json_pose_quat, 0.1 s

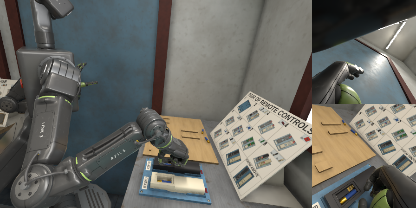R 316 -486 53, 3 17 -98, 98 -22 -1, 7, tips 18 31 106, 18 63 108, 6 43 74, -10 41 66, -22 39 60. L 217 147 264, 84 -24 49, 44 -24 -86, 96, tips 15 12 123, 21 -106 124, 4 -106 125, -13 -107 122, -28 -104 102. Base. Camera -17 -821 435, 56 76 -33, 81 -57 8
{"right": {"position": [0.316, -0.486, 0.053], "rotation": [0.058, -0.778, -0.622, -0.068], "gripper": 0.007, "thumb": [0.018, 0.031, 0.106], "index": [0.018, 0.063, 0.108], "middle": [0.006, 0.043, 0.074], "ring": [-0.010, 0.041, 0.066], "little": [-0.022, 0.039, 0.060]}, "left": {"position": [0.217, 0.147, 0.264], "rotation": [0.483, -0.325, 0.383, -0.717], "gripper": 0.096, "thumb": [0.015, 0.012, 0.123], "index": [0.021, -0.106, 0.124], "middle": [0.004, -0.106, 0.125], "ring": [-0.013, -0.107, 0.122], "little": [-0.028, -0.104, 0.102]}, "base": [0.000, 0.000, 0.000]}

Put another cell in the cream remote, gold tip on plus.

{"right": {"position": [0.358, -0.478, 0.056], "rotation": [0.055, -0.789, -0.608, -0.069], "gripper": 0.008, "thumb": [0.018, 0.030, 0.106], "index": [0.018, 0.064, 0.108], "little": [-0.021, 0.039, 0.060]}, "left": {"rotation": [0.483, -0.326, 0.383, -0.717]}}
